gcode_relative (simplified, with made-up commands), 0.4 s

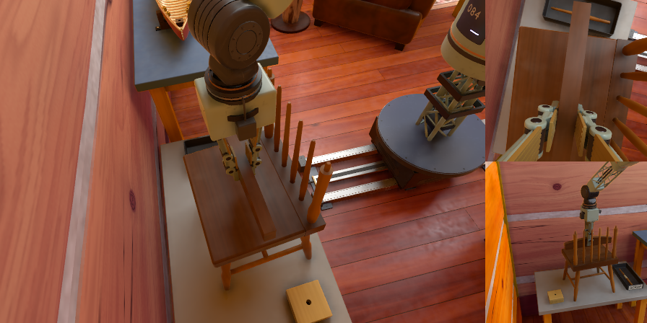R 967 354 833, 1 0 -100, -99 -11 -1, 24. Base. Camera 1014 728 1398, -7 -57 -82, -97 22 -6

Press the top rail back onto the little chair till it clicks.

G91 G1 X-7.9 Y-0.8 Z96.0 A0.0 B0.0 C0.0 S0.0
